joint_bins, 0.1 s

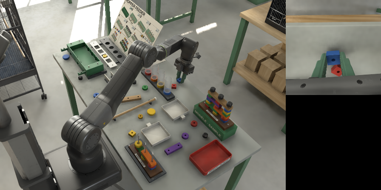R joints -23 76 25 3 88 17, 738 234 27, -17 -1 -99, 10 -99 0, 26. Torso joints 464. Base. Camera -89 -707 1143, 37 60 -71, 86 -51 1

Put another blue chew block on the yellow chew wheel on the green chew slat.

128 123 125 128 136 128 3 128 128 128 128
